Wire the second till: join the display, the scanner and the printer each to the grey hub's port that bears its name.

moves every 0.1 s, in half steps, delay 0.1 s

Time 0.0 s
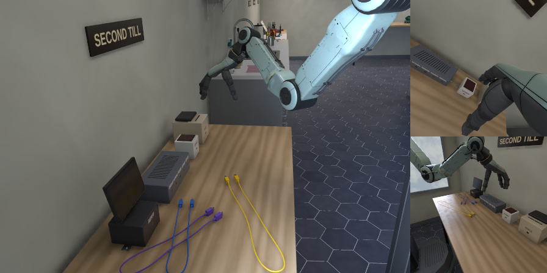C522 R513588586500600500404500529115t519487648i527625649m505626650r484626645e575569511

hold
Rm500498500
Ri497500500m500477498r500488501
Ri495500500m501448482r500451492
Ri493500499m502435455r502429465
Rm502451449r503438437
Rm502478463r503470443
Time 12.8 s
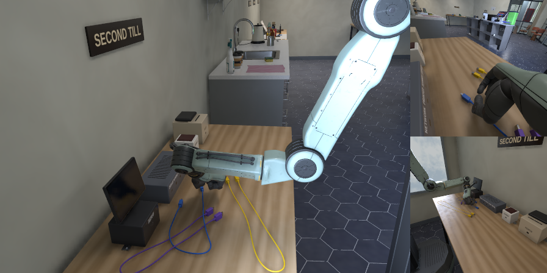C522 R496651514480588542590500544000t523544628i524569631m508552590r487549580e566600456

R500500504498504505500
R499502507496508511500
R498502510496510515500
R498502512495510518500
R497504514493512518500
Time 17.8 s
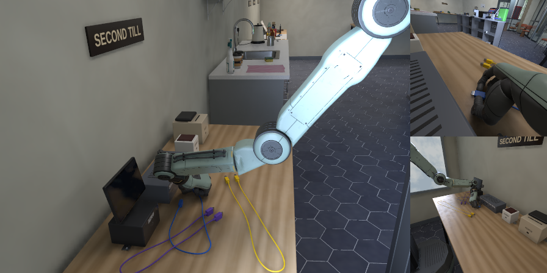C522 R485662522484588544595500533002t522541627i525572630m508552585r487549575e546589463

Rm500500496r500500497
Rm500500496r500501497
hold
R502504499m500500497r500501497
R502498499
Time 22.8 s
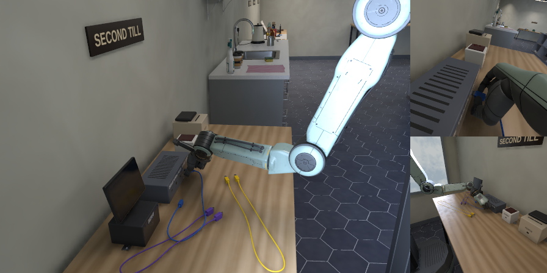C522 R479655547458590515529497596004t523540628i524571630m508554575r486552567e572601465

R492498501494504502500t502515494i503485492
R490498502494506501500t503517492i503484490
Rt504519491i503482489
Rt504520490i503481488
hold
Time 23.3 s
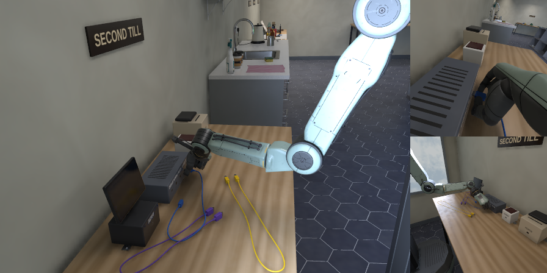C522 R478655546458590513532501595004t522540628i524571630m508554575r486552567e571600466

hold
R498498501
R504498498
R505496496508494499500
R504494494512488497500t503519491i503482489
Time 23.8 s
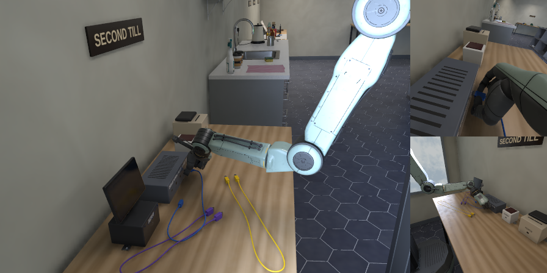C522 R479654546458590515530498595004t523540628i525571630m508554575r486552567e572601465

R502496495508490499500t502514494i502486492m500500499r500501499
R500498500t502510496i501490495
R494500502t502508496i501491495
R493502503
R494502501m500500501r500499501
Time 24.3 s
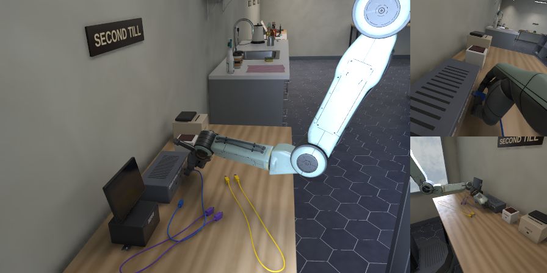C522 R479654546458589516526495596004t523540628i524571630m508554574r486553566e574601464

R493502503500502500500t502511496i502489494
R493502503498502501500t502513495i502487493
R493502503496504500500t503515493i503486492
R492502501496504500500t503517492i503484490
R489500500494504502500t504520491i504482489
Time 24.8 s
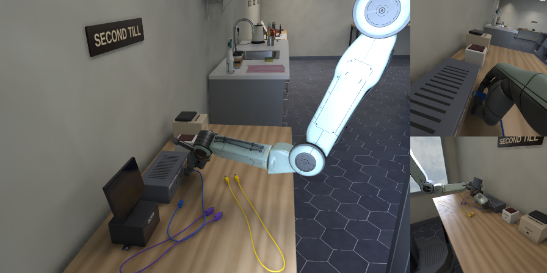C522 R479654546458590515529497596004t522540628i524571630m508554575r486552567e572601465

R487498501494506502500t504520490i504481488
R487498501494506501500
R487498501
R487498501
hold
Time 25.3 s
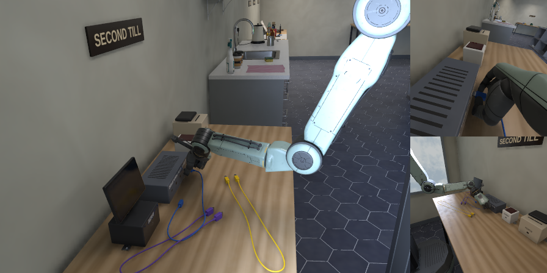C522 R478654546458590513532501595004t521540628i524571630m508554575r486552567e571600466

hold
R503496497504496500500
R517494493506494499500
R527496493507494497500
R532496493507494497500t503517492i503484491
R525498493504496498500t502512495i502488494m500500498r500501499
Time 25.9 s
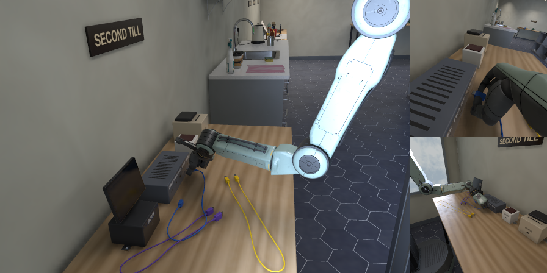C522 R483653545458590516527496596004t524540629i524571630m508554575r486552567e577603463

R514500496503498501500t501509497i501492496m500500499
R504500498
Rm500500501
R500500500
Rt501509496i502491495r500499501
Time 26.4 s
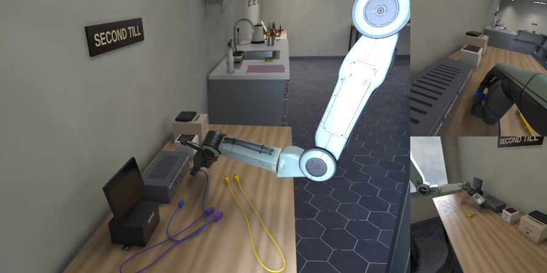C522 R485653544458589517527495596004t524540629i524571630m508554575r486553566e579603462

hold
hold
R494502502500496496500
R489504505501492493500
R483504505503490492500
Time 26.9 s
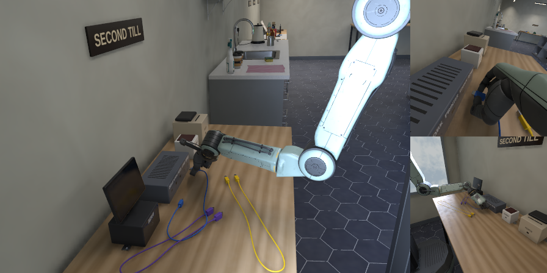C522 R484653545460590516523493597004t524540629i525571630m508554575r486552567e578603462

R481504506503490492500
R483504505
R485500505
R486498504500498500500
R490500502
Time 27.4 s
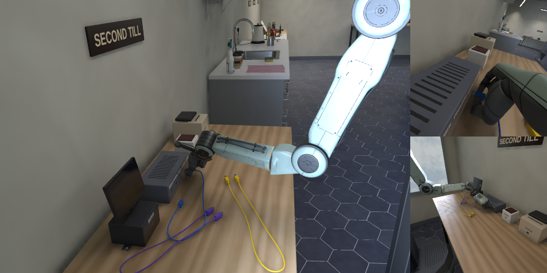C522 R479654546463592515518491598004t524540629i525571630m508554575r486552567e574602465

R494502501
R496502502498502501500
R496502502496504502500t500510496
R495502504496504502500t501512495i502489494
R494502502494506502500t501514493i502487492
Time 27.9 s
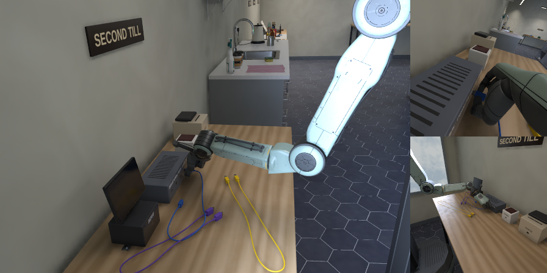C522 R479655547462592514520493598004t523540629i525571630m508554575r486552567e572601466

R494500501492508501500t503517492i503485491
R492500501492508501500t503519491i503483490
R490498502492508501500t503521489i504481488
Rt504520490
hold
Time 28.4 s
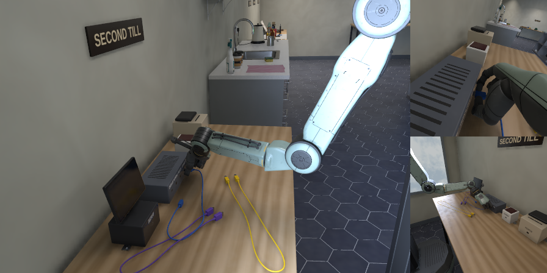C522 R478654547461592511527500596003t520541628i526571630m508554575r486552567e570600467

hold
hold
hold
Rt506523487i504478486
Rt506525485i505476484
R493502503500502500500
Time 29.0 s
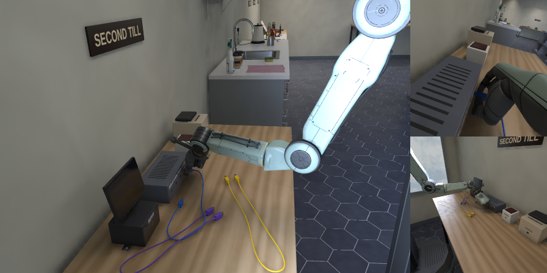C522 R478654546462592511527500596003t521541629i525571630m508554575r486552567e570600467

R488502503500504500500t507526485i505476483
R486500502502504499500t507526485
R484500503502504499500
R482500504
R482500504500502500500
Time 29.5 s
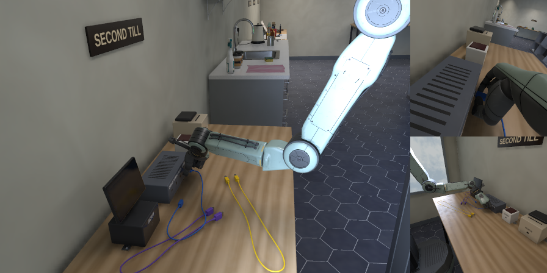C522 R477654546462592513530499595003t521541628i524571630m508554575r486552567e568599467

Rt505526484i505476484
hold
hold
R485498505502500499500
R484496503504500498500
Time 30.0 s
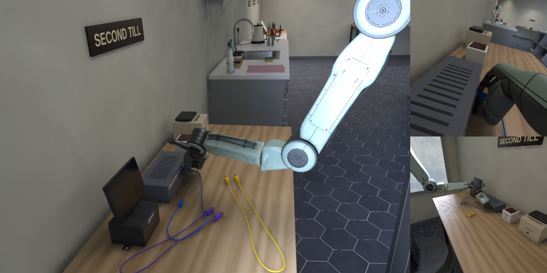C522 R476655546463592513531499595003t519541628i525571630m508554575r486552567e567599468

R484496503505498496500
R485496505505498496500
R485496505504498498500
R483494505504498498500
hold
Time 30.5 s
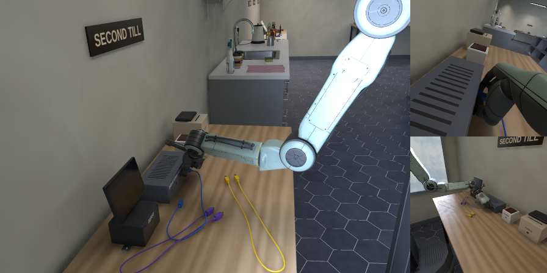C522 R476655547466592516530494595003t520541628i525571630m508554575r486552567e566598467

hold
hold
R488496503
R492498501
R496498502
R498500501t504519489i503481488
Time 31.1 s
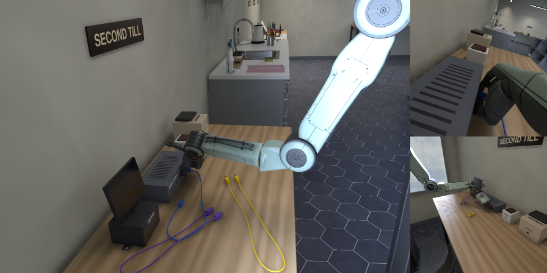C522 R476655547466592517530494595003t520541628i525571630m508554575r486552567e566599467

R498500501t501507497i501493497
Rt499500500i499500500
Rt499499500
Rt500499500i499501500
Rt500499500i500501500
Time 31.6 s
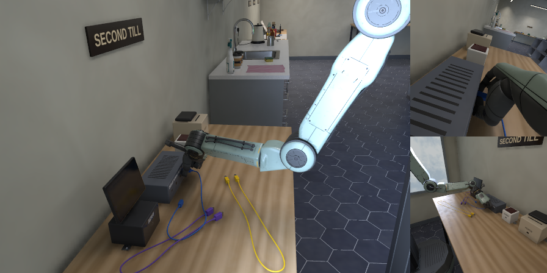C522 R476655547466592517529494595005t519540628i524573631m508554575r486552567e566599467

Rt501497500i500503500
R500500500t501496500i500504500
Rt501496500
Rt500498500i500503500
R502500499
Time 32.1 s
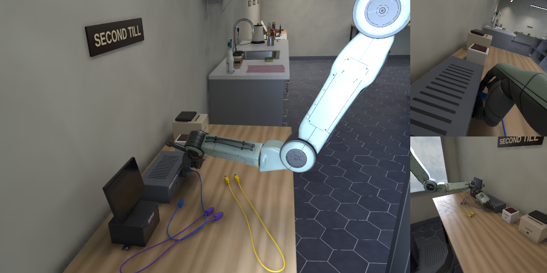C522 R476655547466592517529494595011t520536628i524577631m508554575r486552567e567599467

R511500500499498503500t500501500i500500499
R521500498497496508500i500499500m500499503r500499502
R526500495498494510500t501500500m500499507r500498506
R526502495498494510500t502500500m500500508
R525502498498496510500m500500507r500499507
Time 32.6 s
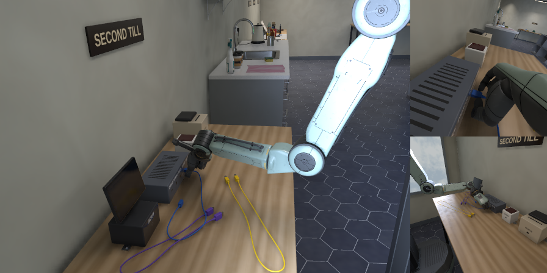C522 R481655546459590513526497597010t521536628i524577631m508553581r487550572e574602465

R523500497497496508500t501500501i499500500m500500507r500499507
R516500497498496505500m500499506r500499506
R510500498
R504498500501500502500
Rm500500501r500500501
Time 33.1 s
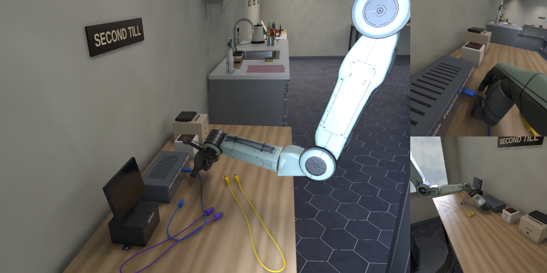C522 R484654545455588511524500597010t522536629i523577631m508553589r487549579e580603462

R500502500
hold
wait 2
R500502500t500503500i500496500
R498504501t501505500i501495500
R498498501i501495500
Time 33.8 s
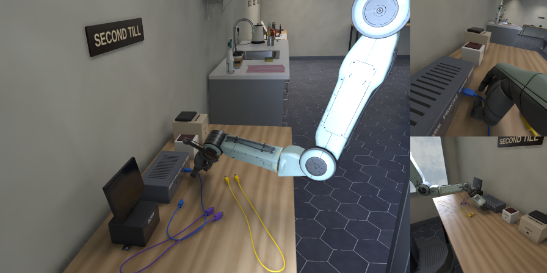C522 R484655545455588511524500597008t522537629i524575631m508553589r487549580e580603463

R496492500t500502500i501495500
R492492501t500501500i501495500
R488496503t499501500i500495500
R486496504t500503500i500495500
R486496502t501504500i500495500
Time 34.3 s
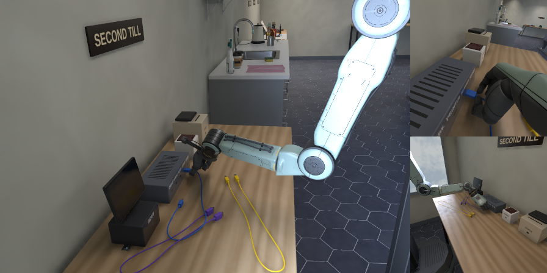C522 R483654546455588511524500597000t521541629i525568631m508553589r487549580e578603463

Rt502500500i500499500
R490498502t504510495i502490494m500500498r500500498
Rt506520489i504482487m500499496r500500496
Rt507528483i506474481
Rm500500496r500500496
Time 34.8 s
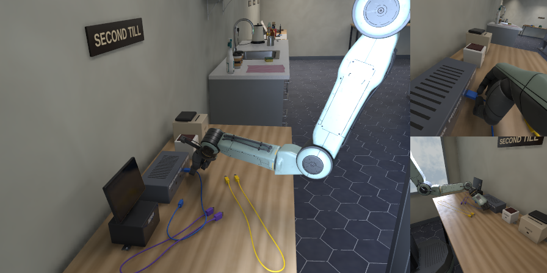C522 R482654546455588512524500597000t519542628i525567631m508552587r487549577e578603464

Rm500500496r500500497
Rt507528483i506473480m500500496r500500497
Rm500500496r500501497
R489500500
R485500500t508528482i507472479m500500496r500501497
